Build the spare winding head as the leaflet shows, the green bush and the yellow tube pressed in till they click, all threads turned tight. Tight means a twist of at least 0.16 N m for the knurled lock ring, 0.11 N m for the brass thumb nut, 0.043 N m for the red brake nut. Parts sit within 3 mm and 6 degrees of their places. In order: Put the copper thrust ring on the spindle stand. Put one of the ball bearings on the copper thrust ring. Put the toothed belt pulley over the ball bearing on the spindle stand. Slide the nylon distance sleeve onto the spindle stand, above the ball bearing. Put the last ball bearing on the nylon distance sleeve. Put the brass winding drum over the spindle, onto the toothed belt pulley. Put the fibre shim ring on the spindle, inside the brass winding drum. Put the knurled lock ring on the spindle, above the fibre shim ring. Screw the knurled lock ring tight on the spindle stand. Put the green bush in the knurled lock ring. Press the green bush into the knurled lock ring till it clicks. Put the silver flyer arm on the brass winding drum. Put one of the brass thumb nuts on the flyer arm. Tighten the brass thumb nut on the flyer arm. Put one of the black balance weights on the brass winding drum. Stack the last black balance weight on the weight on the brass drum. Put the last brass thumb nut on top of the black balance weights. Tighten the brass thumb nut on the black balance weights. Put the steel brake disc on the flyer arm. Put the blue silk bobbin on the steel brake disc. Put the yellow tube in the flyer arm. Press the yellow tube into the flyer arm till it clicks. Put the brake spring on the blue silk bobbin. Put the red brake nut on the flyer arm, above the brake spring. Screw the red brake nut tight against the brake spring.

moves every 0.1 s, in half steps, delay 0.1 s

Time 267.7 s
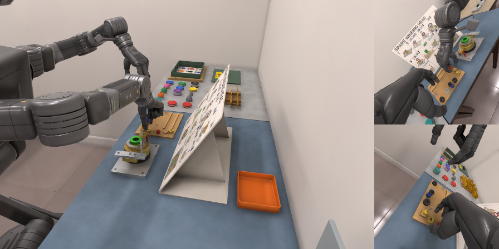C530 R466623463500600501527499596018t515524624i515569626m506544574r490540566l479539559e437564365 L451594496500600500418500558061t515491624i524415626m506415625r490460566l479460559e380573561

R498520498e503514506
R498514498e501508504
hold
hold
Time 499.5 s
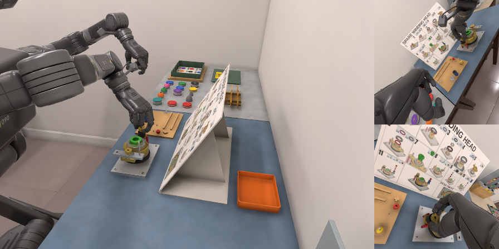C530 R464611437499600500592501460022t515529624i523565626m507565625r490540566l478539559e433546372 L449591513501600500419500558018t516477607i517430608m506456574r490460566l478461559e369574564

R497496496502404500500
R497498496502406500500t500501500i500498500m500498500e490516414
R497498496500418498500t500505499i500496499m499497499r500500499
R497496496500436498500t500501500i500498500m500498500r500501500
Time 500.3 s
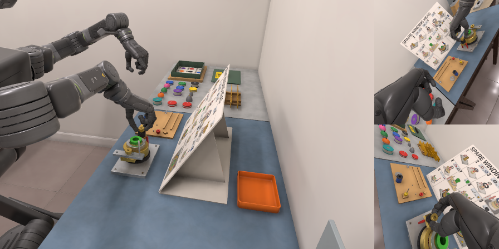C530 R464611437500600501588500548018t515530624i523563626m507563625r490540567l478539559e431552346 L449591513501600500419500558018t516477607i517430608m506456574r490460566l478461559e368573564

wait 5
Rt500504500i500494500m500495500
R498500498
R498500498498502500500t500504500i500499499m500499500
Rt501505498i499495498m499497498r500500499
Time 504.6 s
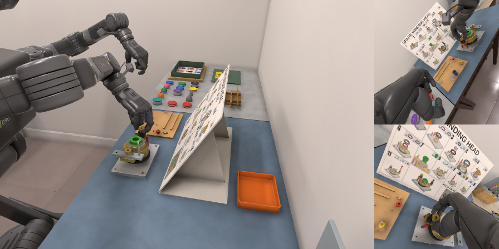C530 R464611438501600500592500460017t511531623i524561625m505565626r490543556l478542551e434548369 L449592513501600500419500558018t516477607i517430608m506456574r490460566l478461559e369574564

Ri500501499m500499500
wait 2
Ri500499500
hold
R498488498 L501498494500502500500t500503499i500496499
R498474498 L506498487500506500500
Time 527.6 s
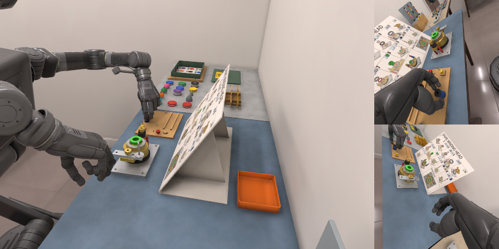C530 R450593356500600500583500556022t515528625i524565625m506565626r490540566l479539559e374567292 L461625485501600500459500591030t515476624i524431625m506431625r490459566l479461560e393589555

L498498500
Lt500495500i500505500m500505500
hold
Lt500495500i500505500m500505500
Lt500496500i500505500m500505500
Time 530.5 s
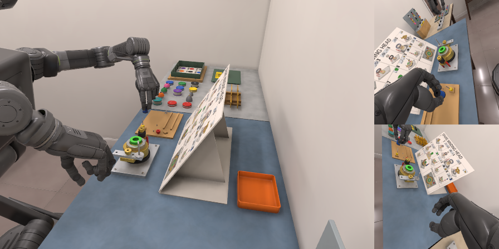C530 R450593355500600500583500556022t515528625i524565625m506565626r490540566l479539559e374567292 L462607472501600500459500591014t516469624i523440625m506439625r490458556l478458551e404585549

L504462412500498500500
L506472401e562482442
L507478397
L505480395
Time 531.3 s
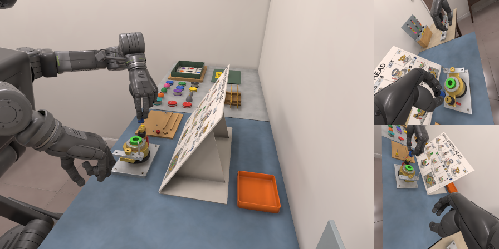C530 R450594355500600500583500556022t515528625i524565625m506565626r490540566l479539559e374567292 L464597432500600501459499591014t516469624i523440625m506439625r490458556l478458551e428578523

L505484426e528480440
L502486433
L502486443
L501490451t500489497
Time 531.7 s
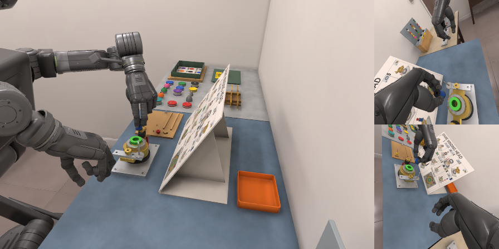C530 R450594355500600500583500556022t515528625i524565625m506565626r490540566l479539559e374567292 L466594416501600501459500591014t516469624i523440625m506439625r490458556l478458551e434574509

L503496459
L502500465
L500506478
L498508488
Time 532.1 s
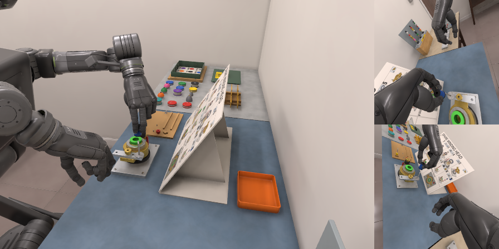C530 R450594355500600500583500556022t515528625i524565625m506565626r490540566l479539559e374567292 L466593408501600501459500591014t515468624i523440625m506439625r490458556l478458551e436573500

L497506496
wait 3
L498498502
hold
L499498504
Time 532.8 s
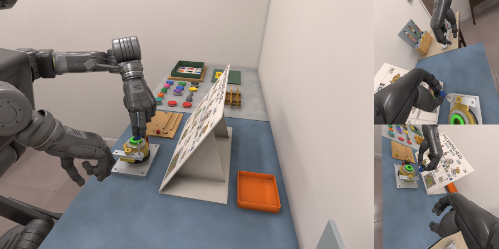C530 R450594355500600500583500556022t515528625i524565625m506565626r490540566l479539559e374567292 L466595406501600500459500591014t515468624i523440625m506439625r490458556l478458551e436574499

hold
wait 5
L498500500
L496502501
L496506501
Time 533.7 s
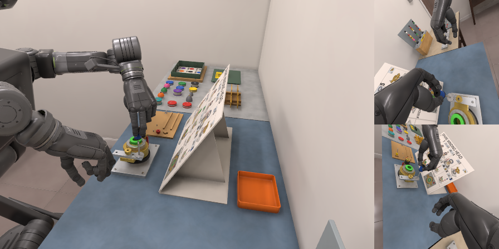C530 R450594355500600500583500556022t515528625i524565625m506565626r490540566l479539559e374567292 L466595407501600500458500591014t515468624i523440625m506439625r490458556l478458551e436574499

L498506500
L498504500
L498502502
L498502502
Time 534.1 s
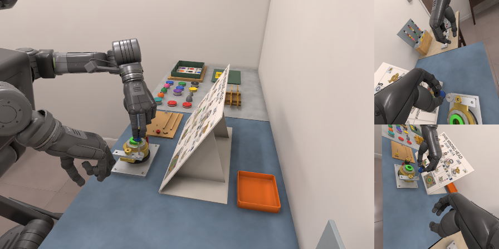C530 R450594355500600501583500556022t515528625i524565625m506565626r490540566l479539559e374567292 L466596406501600500458500591014t515468624i523440625m506439625r490458556l478458551e436575499

L498502502
hold
L496500503
L496502503
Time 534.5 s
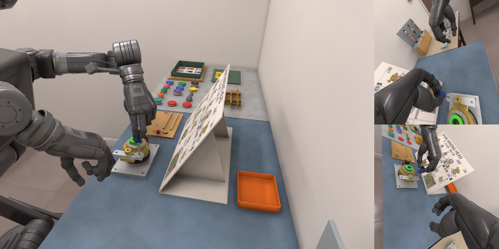C530 R450594355500600500583500556022t515528625i524565625m506565626r490540566l479539559e374567292 L466597406501600500458500591014t515468624i523440625m506439625r490458556l478458551e436575499

L498506502
L498510502
L498510502
L496508503
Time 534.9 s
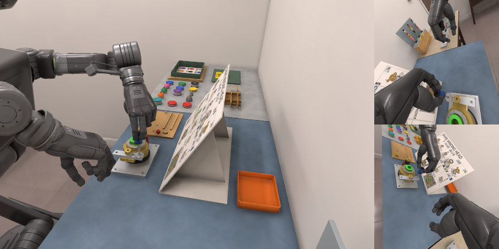C530 R450594355500600501583500556022t515528625i524565625m506565626r490540566l479539559e374567292 L466599406501600501458500591014t515468624i523440625m506439625r490458556l478458551e436576500

L496508503
L498508502
L498508502
L498508502500498500500
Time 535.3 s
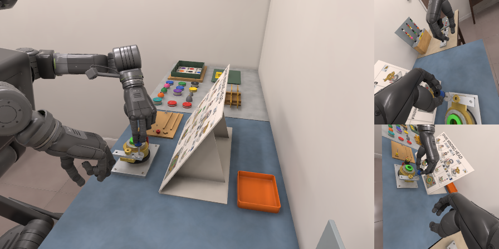C530 R450594355500600501583500556022t515528625i524565625m506565626r490540566l479539559e374567292 L466601406501600500459500591014t515468624i523440625m506439625r490458556l478458551e436577500

L498510502
L498510502
L498508502
L496508503
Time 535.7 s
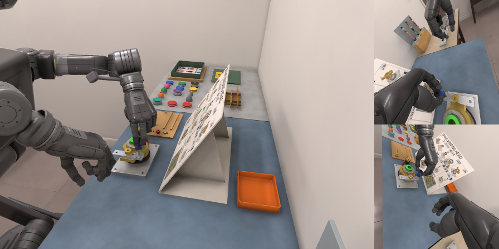C530 R450594355500600500583500556022t515528625i524565625m506565626r490540566l479539559e374567292 L466603406501600500458500591014t515468624i523440625m506439625r490458556l478458551e436579500

L496510503
L498510502
L498510502t502490497i500504499
L498508502
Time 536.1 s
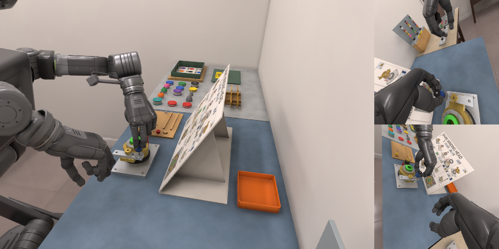C530 R450594355500600501583500556022t515528625i524565625m506565626r490540566l479539559e374567292 L466606406501600501458500591014t515468624i523440625m506439625r490458556l478458551e436580501

L496508501
L496508501
L498508502
L498506502
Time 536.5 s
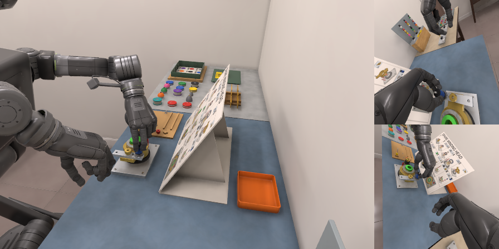C530 R450594355500600500583500556022t515528625i524565625m506565626r490540566l479539559e374567292 L466608406501600500458500591014t516468624i524440625m506439625r490458556l478458551e436581501

hold
hold
hold
Lt500495499i500502500m500503499
Lt500499500i500501500m500501500
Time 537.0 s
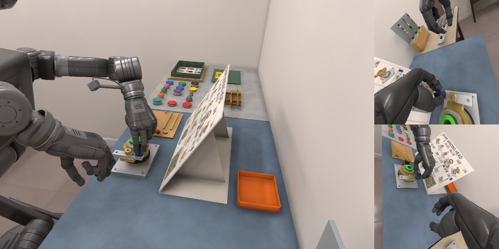C530 R450594355500600501583500556022t515528625i524565625m506565626r490540566l479539559e374567292 L466609406501600500458500591014t516468624i524440625m506439625r490458556l478458551e436582501

Lt500501500i500499500m500499500
Lt500501500i500498500m500498500
Lt500502500i500497500m500498500
Lt500503500i500497500m500497500
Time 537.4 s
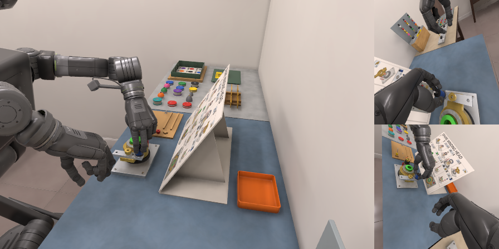C530 R450594355500600501583500556022t515528625i524565625m506565626r490540566l479539559e374567292 L466609406501600501458500591018t515470624i524438626m506436626r490458556l478458551e436582501

Lt500504500i500495500m500496500r500501502l500501503
Lr500502506
Li499497500l501502506
hold
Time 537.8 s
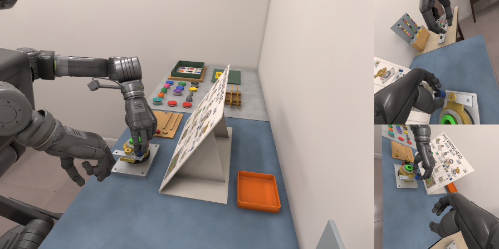C530 R450594355500600501583500556022t515528625i524565625m506565626r490540566l479539559e374567292 L466609406501600501458500591026t515474624i524433626m506432626r490459560l478459554e436582501

Lr500500502l500500503
Lr500500502l500500502
Lr500500502
Lr500500502
Lr500500502l501500501
hold
L496488503e500488502
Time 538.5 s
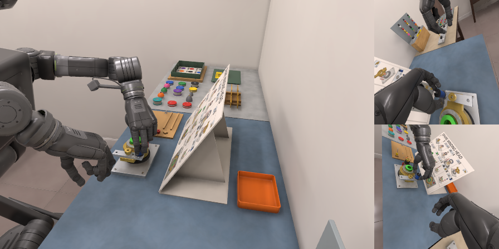C530 R450594355500600501583500556022t515528625i524565625m506565626r490540566l479539559e374567292 L466609406501600501458500591027t515474624i523432626m506432626r490460565l479461559e436582501

L496476503
L498460502
L498454500
L498456500
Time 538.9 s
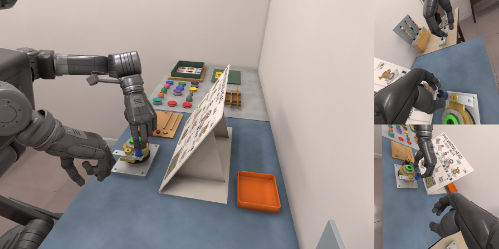C530 R450593355500600500583500556022t515528625i524565625m506565626r490540566l479539559e374567292 L466604406501600501458500591027t515474624i523432626m506432626r490460566l479461559e436579501

L498466502
L498480502
hold
hold
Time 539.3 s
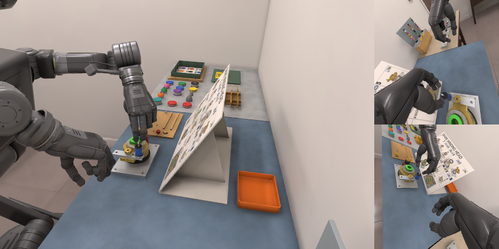C530 R450594355500600501583500556022t515528625i524565625m506565626r490540566l479539559e374567292 L466598406501600501458500591027t515474624i523432626m506432626r490460566l479461559e436575500

hold
Lt500501500i500498500m500501499
Lt499509502i499489502m499508494
Lt499522502i496476502m499519478
Lt500531499i495469498m499520463
Lt501528497i496476496m499512462
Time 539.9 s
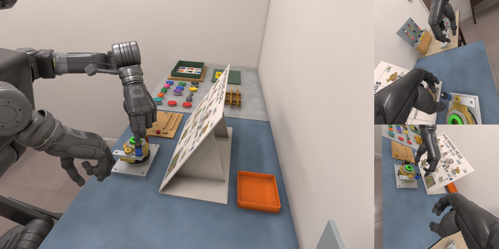C530 R450594355500600500583500556022t515528625i524565625m506565626r490540566l479539559e374567292 L466598406501600501458500591044t514490627i521413628m506448609r490460566l479461559e436575500

Lm500505477
Li496495498m501503491
Lm501501494
hold
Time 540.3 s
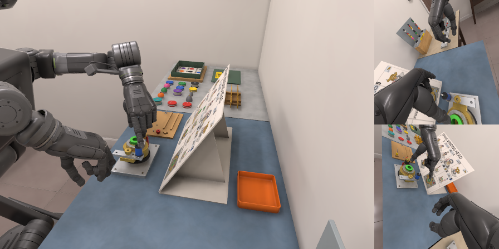C530 R450594355500600500583500556022t515528625i524565625m506565626r490540566l479539559e374567292 L466598406501600501458500591070t515512623i516395624m506457578r490460566l479461559e436575500

L498492509500502500500t500490501i499504501
L497482517500504500500t500485501i500509501
L494478536500506500500t500485501i500512501
L493484558500512500500t500488500i500507499
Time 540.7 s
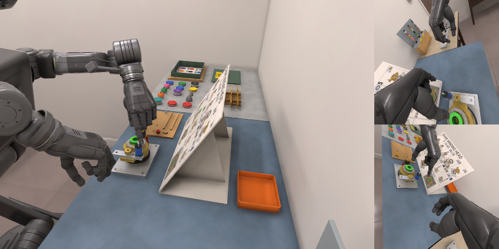C530 R450594355500600501583500556022t515528625i524565625m506565626r490540566l479539559e374567292 L466596408501600501459500591054t515500624i515406627m506456574r490460566l479461559e436575501

L491492581498518500500t500487500
L488500598498520500500t500487500i500505499
L486508608500522500500t500488500i500511500e465518584
L486516610500524500500t500491500i500512500
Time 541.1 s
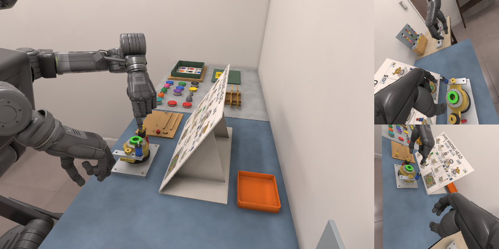C530 R450594355500600501583500556022t515528625i524565625m506565626r490540566l479539559e374567292 L464595425501600500471501596034t515484625i515414626m506456574r490460566l479461559e432577513

L488522608500524500500t500492500i500511500
L487528606500522502500t500492500i500512500
L487532604502522502500t500501500i500503500
L486536600500522500500t500494498i500508498m500500499r500500499l500500499
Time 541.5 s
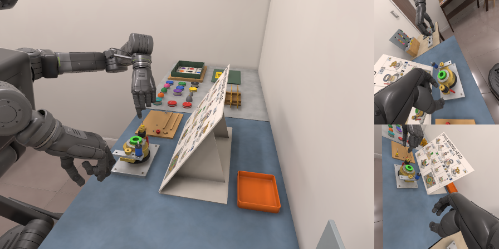C530 R450593355500600501583500556022t515528625i524565625m506565626r490540566l479539559e374567292 L462601447501600499487501599017t515474625i515429626m506457574r490460566l479461559e423583529

L488540588500520500500t500498500i500505500m500499500r500500501l500501500
L491538571500514500500t500496499i500505499m500500499r501500500e460514538
L493534550502510502500t500492498i501509498m500500497r500500498l500500498
L495528529t500501500i500501500m500500501r500501500l500499500
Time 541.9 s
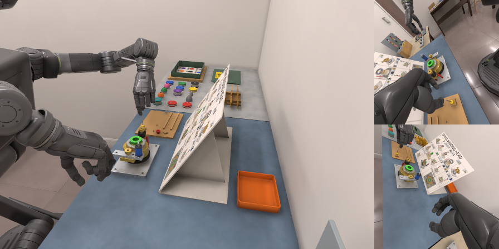C530 R450593355500600500583500556022t515528625i524565625m506565626r490540566l479539559e374567292 L460609464501600499499501600011t515471624i515435625m506456573r490460566l479461559e414588540

L498520513500504500500t500497500i500504500m500500501r500500499l500499500
L499508504t500504501i499496501m500500502r500500501l501500502
L498500500500500500500
Lt500503501r500500501
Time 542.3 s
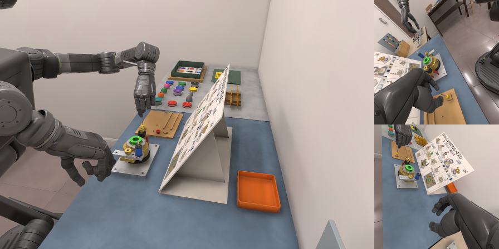C530 R450594355500600500583500556022t515528625i524565625m506565626r490540566l479539559e374567292 L460612467501600499502501600009t515470624i515436625m506456574r490460565l479461559e411589542

hold
hold
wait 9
L498510500
L500524500
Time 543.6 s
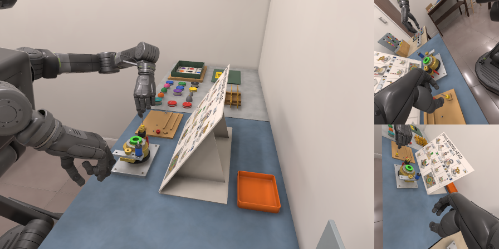C530 R450593355500600500583500556022t515528625i524565625m506565626r490540566l479539559e374567292 L460612467501600500501500600012t515472624i515434625m506456574r490460566l479461560e411589542

L500540502
L500546502
L498544500
L498534500
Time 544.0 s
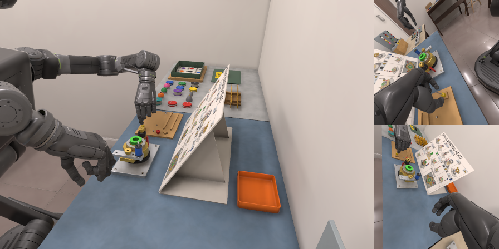C530 R450594355500600500583500556022t515528625i524565625m506565626r490540566l479539559e374567292 L460621467501600500501500600012t515472624i515434625m506456574r490460566l479461560e410592542

L498524500
L496516501
L498508500
hold
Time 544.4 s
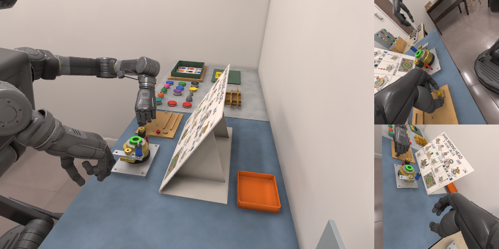C530 R450593355500600500583500556022t515528625i524565625m506565626r490540566l479539559e374567292 L460626466501600500501500600012t515472624i515434625m506456574r490460566l479461560e409595542

hold
Lt500496500i500501500
Lt500494500i500503500
Lt500494500
Lt500495500i500504500
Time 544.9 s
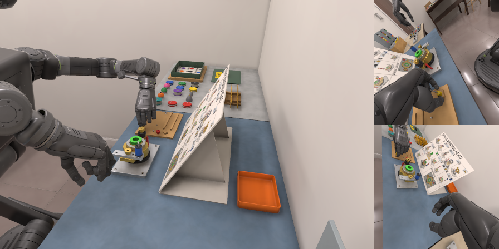C530 R450593355500600500583500556022t515528625i524565625m506565626r490540566l479539559e374567292 L460626466501600500501500600008t515469624i515435625m506456574r490460566l479461560e409595542

Lt500496500
Lt500495500i501504500
Lt500501500i501504501
hold
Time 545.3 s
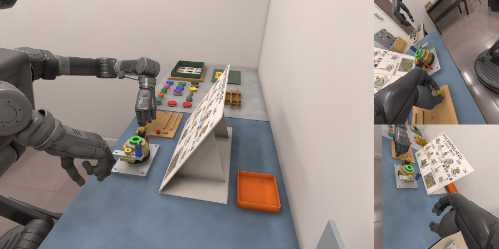C530 R450593355500600500583500556022t515528625i524565625m506565626r490540566l479539559e374567292 L460626466501600500501500600001t515464625i516439625m506456574r490460566l479461560e409595542

Lt500495498i500502499l500500499
Lt501488497i501505497m500500498r500500498l500500498
Lt501485496i501509496m500500497r500500497l500500497
Lt501488496m500500497r500500497
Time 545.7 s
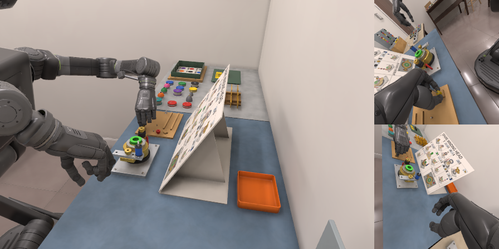C530 R450594355500600500583500556022t515528625i524565625m506565626r490540566l479539559e374567292 L460626466501600500501500600000t515464624i516441625m506456574r490460565l479461559e409595542

Li501511496m500500497r500500497l501500497
Lm500500497r500500497
Lm500500497r500500497l501499498
Lm500500497r500500497l500500498
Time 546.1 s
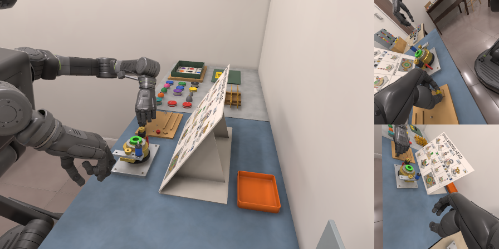C530 R450593355500600500583500556022t515528625i524565625m506565626r490540566l479539559e374567292 L460626466501600500501500600000t515462624i516441625m507456570r490460561l479461555e409595542

hold
Lm500500497r500499498l500500498
L498496502
L498492502m500500497r499499498
L498484500r499499499l500499499
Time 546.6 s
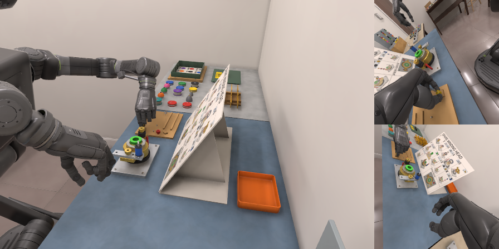C530 R450593355500600500583500556022t515528625i524565625m506565626r490540566l479539559e374567292 L460626466501600500501500600000t515462624i516441625m507456565r491460558l479460553e409595542

L498476500
L497470494t502490497m500499499r500499499l500499499
L495468487
L493466475
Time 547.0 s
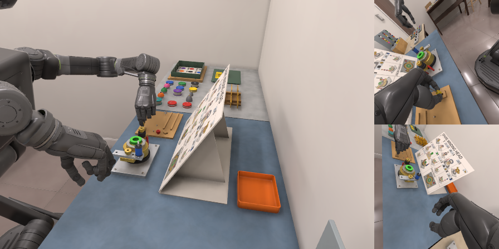C530 R450593355500600500583500556022t515528625i524565625m506565626r490540566l479539559e374567292 L460622466501600500501500600000t515462624i516441625m507456563r490459557l478459552e410594542

L491466463r500498499l500499500e522482486
L487468450
L485468440
L485470432
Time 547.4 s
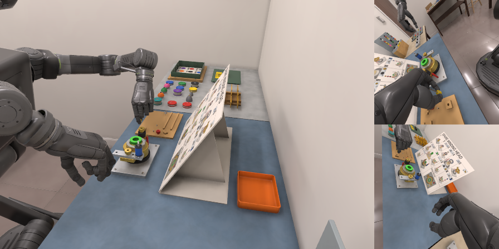C530 R450594355500600500583500556022t515528625i524565625m506565626r490540566l479539559e374567292 L459616459501600500501500600000t515463624i516441625m507455563r490457556l478458551e414591539

L484472426
L483472418
L482474414500498500500
L480478412
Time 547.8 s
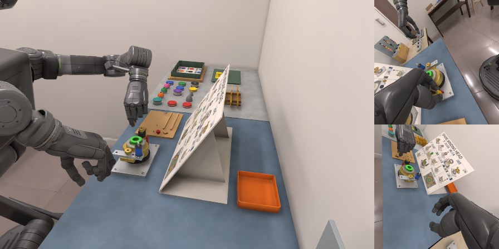C530 R450594355500600500583500556022t515528625i524565625m506565626r490540566l479539559e374567292 L456610443501600500501500600000t515463624i516441625m507455563r490457556l478458551e422589530

L480486416
L484490426e529488448
L486494434e526488452
L485498442
